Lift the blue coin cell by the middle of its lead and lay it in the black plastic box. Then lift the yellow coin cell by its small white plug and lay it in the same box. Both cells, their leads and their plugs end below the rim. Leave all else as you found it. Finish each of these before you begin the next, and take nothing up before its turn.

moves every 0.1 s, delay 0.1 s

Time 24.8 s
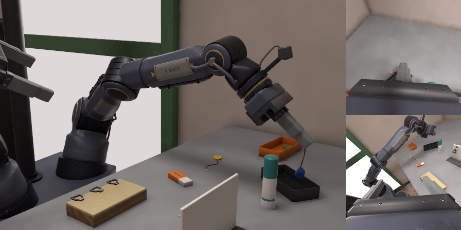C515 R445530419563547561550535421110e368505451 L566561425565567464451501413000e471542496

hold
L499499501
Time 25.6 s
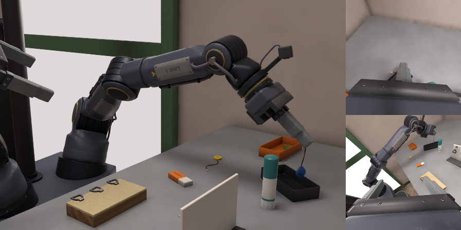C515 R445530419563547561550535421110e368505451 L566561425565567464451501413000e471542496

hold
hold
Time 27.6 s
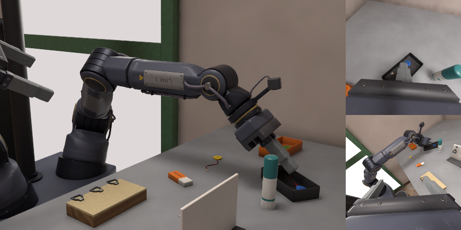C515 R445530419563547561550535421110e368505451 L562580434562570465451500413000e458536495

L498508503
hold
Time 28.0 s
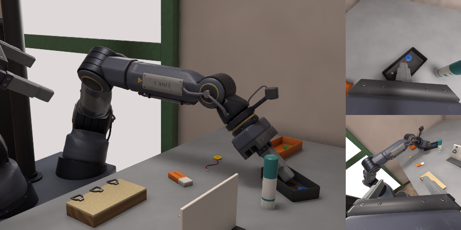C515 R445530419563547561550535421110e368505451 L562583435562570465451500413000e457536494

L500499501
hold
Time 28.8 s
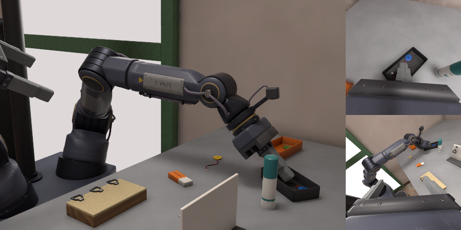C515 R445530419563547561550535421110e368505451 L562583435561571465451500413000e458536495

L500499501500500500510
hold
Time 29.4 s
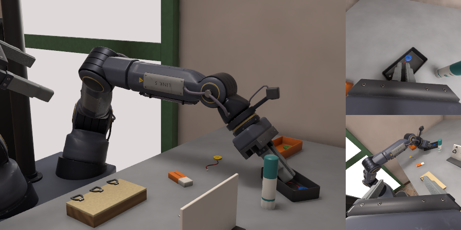C515 R445530419563547561550535421110e368505451 L562583435561571465451500413010e458537494

hold
hold
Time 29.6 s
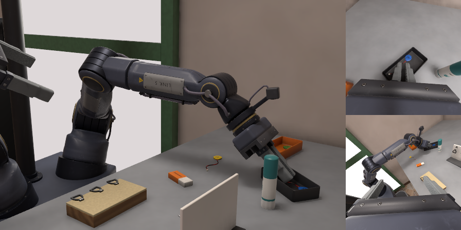C515 R445530419563547561550535421110e368505451 L562583435561571465451500413010e458537494

L499499501
hold
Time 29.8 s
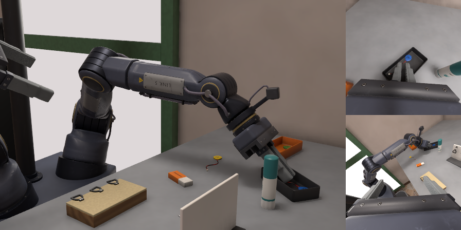C515 R445530419563547561550535421110e368505451 L562583435561571465451500413010e458537494

hold
hold
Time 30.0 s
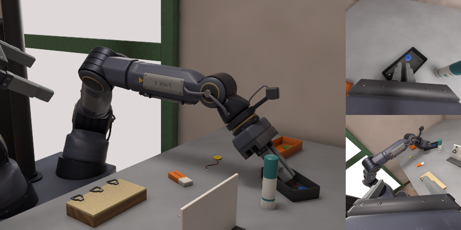C515 R445530419563547561550535421110e368505451 L562583435561571465451500413010e458536494

hold
hold
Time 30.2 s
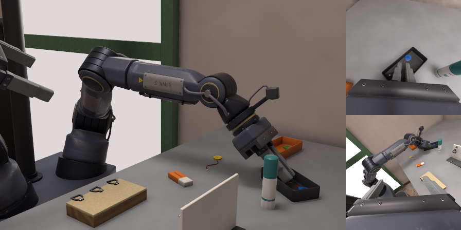C515 R445530419563547561550535421110e368505451 L562583435561571465451500413010e458536494

hold
hold
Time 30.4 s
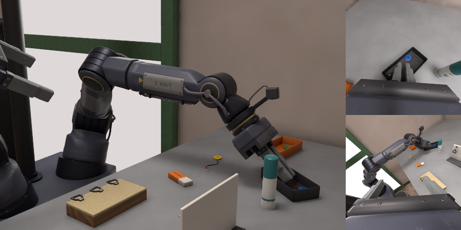C515 R445530419563547561550535421110e368505451 L562583435561571465451500413010e458536494

hold
L500497501
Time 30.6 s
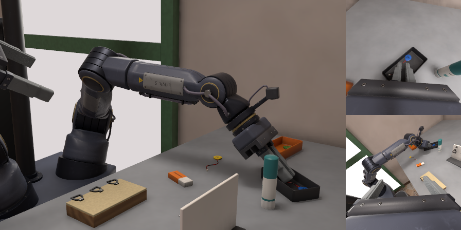C515 R445530419563547561550535421110e368505451 L562583435561571465451500413010e458536494

L499492502500501500500
L496485504500504499500
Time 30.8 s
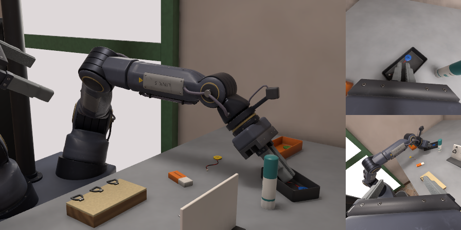C515 R445530419563547561550535421110e368505451 L562582435561571465450500413010e458536495

L491481507499507499516
L485481511499512499500
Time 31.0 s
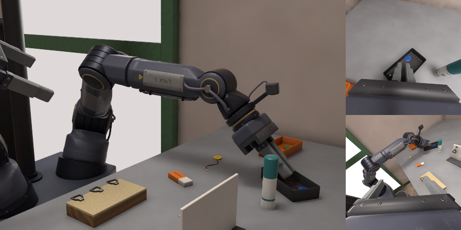C515 R446530419563547561550536421110e368505451 L561580435561570464448500414010e457534496

L480483515499516499500
L476488518499518498500
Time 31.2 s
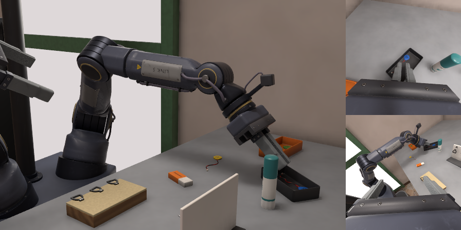C515 R445530419563547561550536421110e368505451 L558576437558570458441500419010e456528500

L475493519498519498500
L473495519498520499500
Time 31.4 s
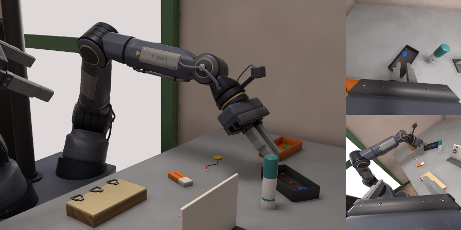C515 R445530419563547561550536421110e368505451 L553573441553568450431500427022e455520509

L473496520499519499500
L472497519499519499500
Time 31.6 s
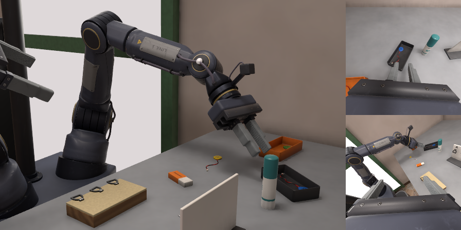C515 R445530419563547561550536421110e368505451 L548572445546567441421500438026e456513519

L472498519498519499500
L473500519498519500500
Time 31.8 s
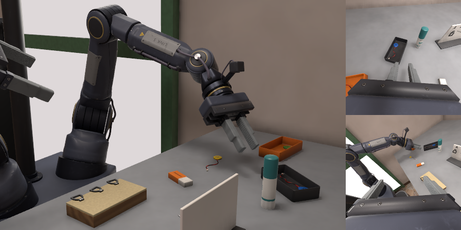C515 R445530419563547561550536421110e368505451 L541572449538566435413500450026e458509529

L473500519498520500500
L472502518498520499500
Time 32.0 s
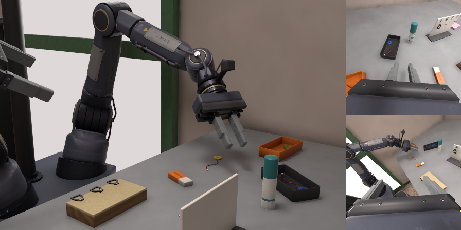C515 R445530419563547561550536421110e368505451 L534572454525564428406500467026e461505542

L473504516498519499500
L476506513498517500500
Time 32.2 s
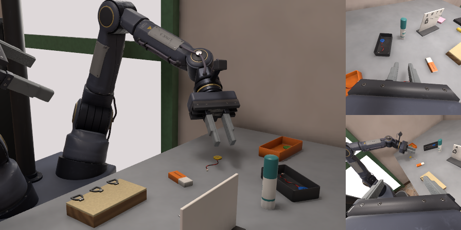C515 R446530419563547561550535421110e368505451 L530572457518563425403500477026e462505546

L482507509498513501500
L488506505499509501500
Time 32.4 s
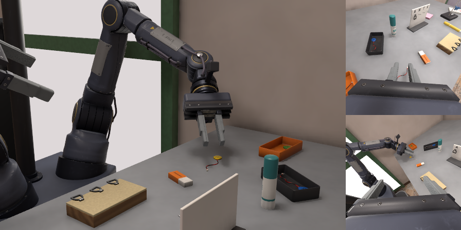C515 R446530419563547561550535421110e368505451 L524573460508562422400501490026e463505550

L494503502500505500500
L498502501
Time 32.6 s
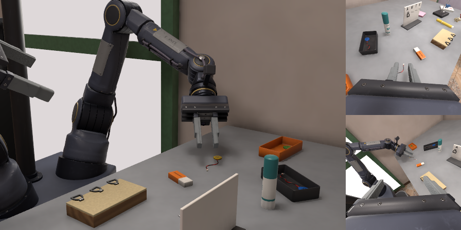C515 R446530419563548561550535421110e368505451 L522575461501561421400500498026e465505551

hold
hold
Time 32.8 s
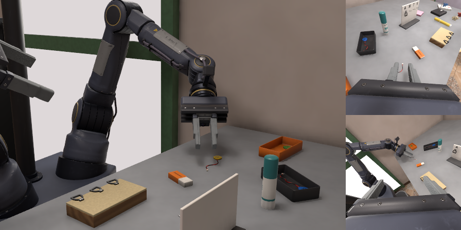C515 R446530419563548561550535421110e368505451 L521575461501561421400500499026e465505551

hold
hold
L499503497
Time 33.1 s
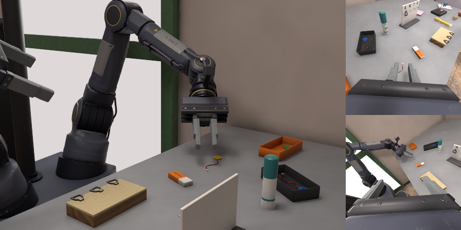C515 R446530419563548561550535421110e368505451 L521575461501561421400500499026e465505551

L500507493
L501512487
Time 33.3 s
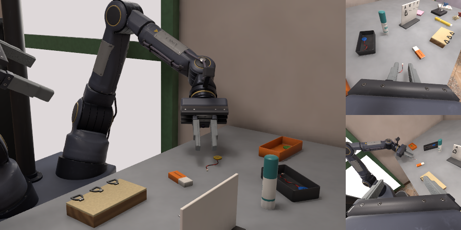C515 R446530419563548561550535421110e368505451 L521576460501561421400500499026e465505550

L501516482
L500517485
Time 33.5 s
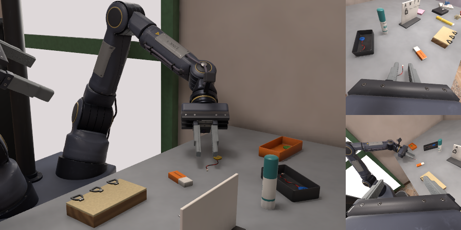C515 R446530419563548561550535421110e368505451 L521580456501562421400500499026e467506548

L500514491
L499509496
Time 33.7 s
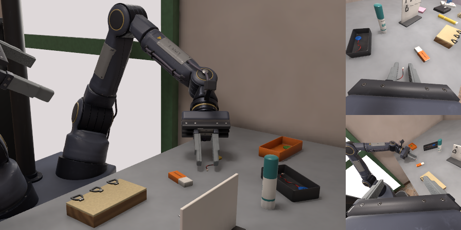C515 R446530419563548561550535421110e368505451 L522583453501562421400500499026e469508544

L500504500
hold
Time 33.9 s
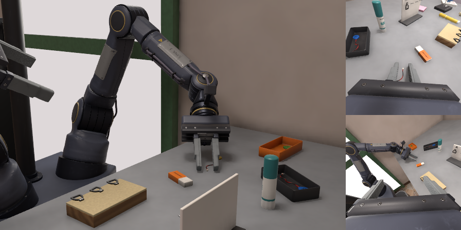C515 R446530419563548561550535421110e368505451 L522585453501561421400500499026e470509543

hold
L499501501500500500474
hold
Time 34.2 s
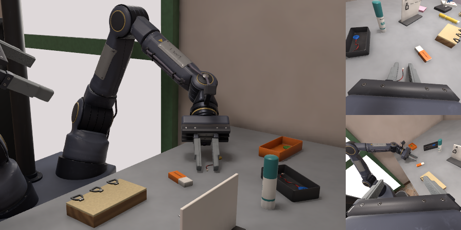C515 R445530419563548561550535421110e368505451 L522585453501561421400500499026e470509543

hold
L500501501
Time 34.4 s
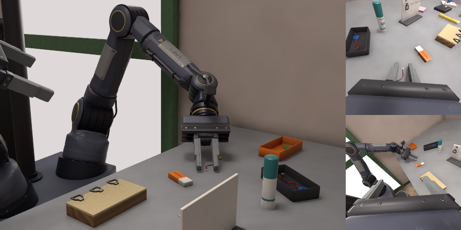C515 R445530419563548561550535421110e368505451 L521585453501561421400500499014e470509543

hold
hold
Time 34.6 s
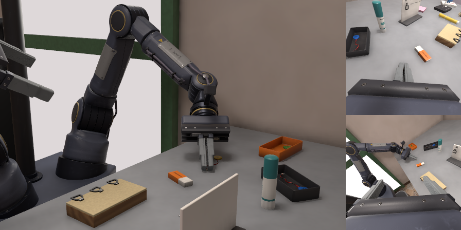C515 R445530419563548561550535421110e368505451 L522585453501561421400500499003e470509543

hold
hold
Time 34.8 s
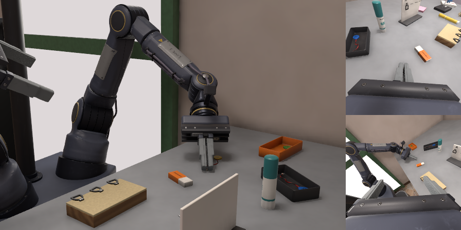C515 R446530419563548561550535421110e368505451 L521585453501561421400500499003e470509543

L500497501
L500492501
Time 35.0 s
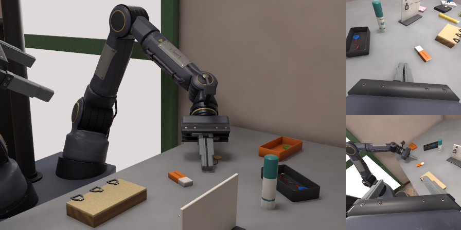C515 R446530419563548561550535421110e368505451 L521585453501561421400500499003e470509543

L500480501
L500471503
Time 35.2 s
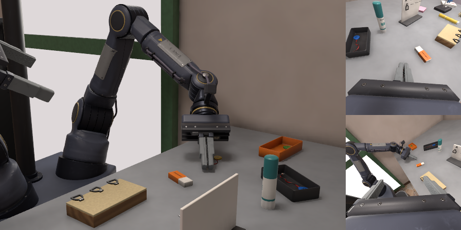C515 R446530419563548561550536421110e368505451 L522584453501561421400500499003e469508543

L500464504
L501460505
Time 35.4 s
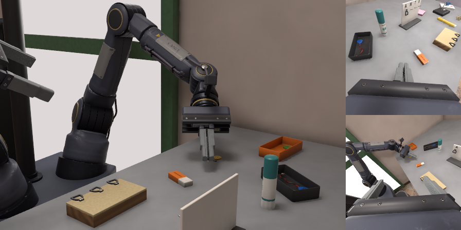C515 R446530419563548561550535421110e368505451 L522578453501561421400500499003e467507545

L502456507
L503457508
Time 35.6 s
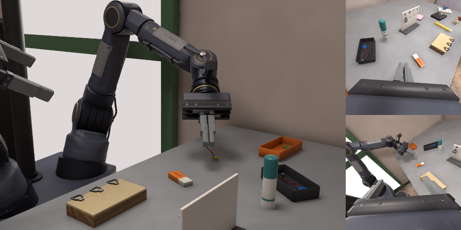C515 R445530419563548561550535421110e368505451 L522569454501561421400500499003e465506547

L502467507
L501480504
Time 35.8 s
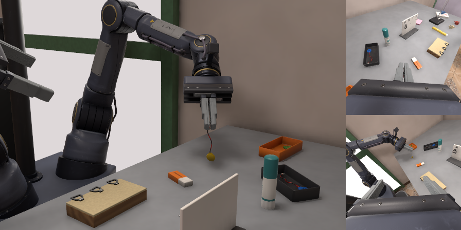C515 R445530419563548561550535421110e368505451 L523560456501561421400500499003e463505549

L500490502
hold
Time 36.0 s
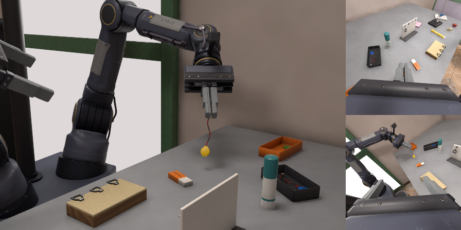C515 R446530419563548561550535421110e368505451 L523555456501561421400500499003e462504550

hold
hold
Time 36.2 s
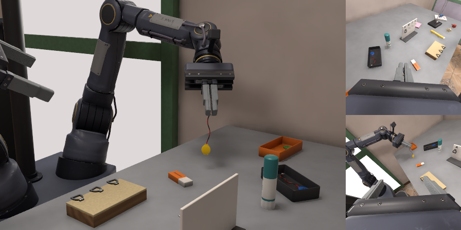C515 R446530419563548561550535421110e368505451 L523554456501561421400500499003e462504550

hold
hold
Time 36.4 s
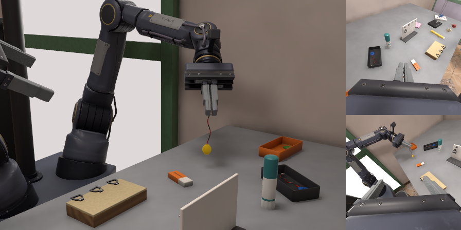C515 R446530419563548561550535421110e368505451 L523554456501561421400500499003e462504550

hold
hold
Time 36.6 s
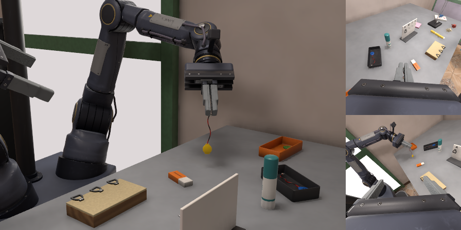C515 R446530419563548561550535421110e368505451 L523554456501561421400500499003e462504550

hold
hold
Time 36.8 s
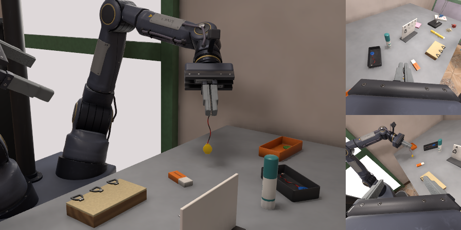C515 R446530419563548561550535421110e368505451 L523554456501561421400500499003e462504550

hold
hold
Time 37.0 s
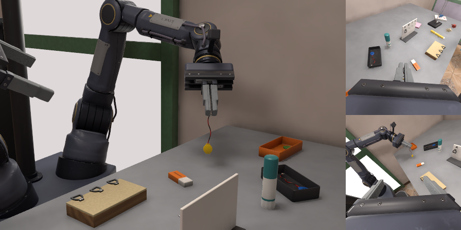C515 R446530419563548561550535421110e368505451 L523554456501561421400500499003e462504550

hold
hold
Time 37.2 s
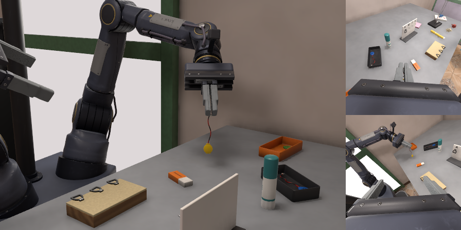C515 R446530419563548561550535421110e368505451 L523554456501561421400500499003e462504550

L501499501
L503498499500499500500
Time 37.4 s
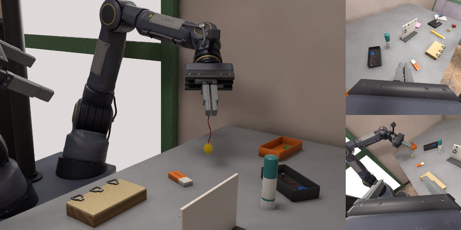C515 R446530419563548561550535421110e368505451 L523554456501561421400500499003e462504550

L509497496500496500500
L516497493500494500500
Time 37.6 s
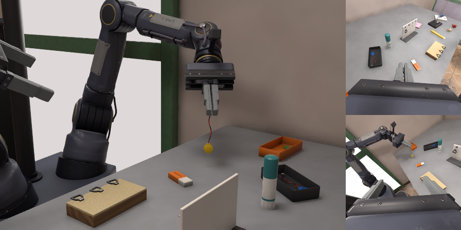C515 R446530419563548561550535421110e368505451 L524554456502561421400500498003e462504549

L524496489500491500500
L532495485499488500500
